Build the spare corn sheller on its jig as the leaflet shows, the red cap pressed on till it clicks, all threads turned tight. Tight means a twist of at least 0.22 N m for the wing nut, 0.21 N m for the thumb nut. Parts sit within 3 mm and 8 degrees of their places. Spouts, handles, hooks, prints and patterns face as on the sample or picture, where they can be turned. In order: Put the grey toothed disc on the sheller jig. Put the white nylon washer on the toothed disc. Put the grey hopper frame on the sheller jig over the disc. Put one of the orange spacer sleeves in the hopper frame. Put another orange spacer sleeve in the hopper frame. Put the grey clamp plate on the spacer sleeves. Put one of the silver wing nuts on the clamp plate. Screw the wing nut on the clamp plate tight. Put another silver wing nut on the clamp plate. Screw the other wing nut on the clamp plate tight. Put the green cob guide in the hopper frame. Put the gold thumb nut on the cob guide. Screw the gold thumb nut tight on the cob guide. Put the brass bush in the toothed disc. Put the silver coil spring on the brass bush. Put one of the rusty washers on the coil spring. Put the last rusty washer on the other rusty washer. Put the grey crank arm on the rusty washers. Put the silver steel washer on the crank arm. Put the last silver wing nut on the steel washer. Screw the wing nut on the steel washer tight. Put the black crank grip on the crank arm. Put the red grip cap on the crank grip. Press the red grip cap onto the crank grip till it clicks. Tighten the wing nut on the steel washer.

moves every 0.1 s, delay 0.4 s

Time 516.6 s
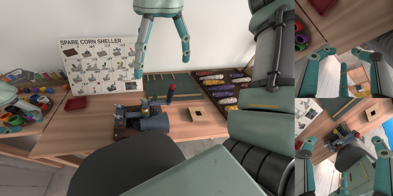C548 R502529313500600500551500414142t500418647i571541646m429541646e567496322 L401569289500600500599500512045t500530646i527485647m474484646e362520231 E478547

done
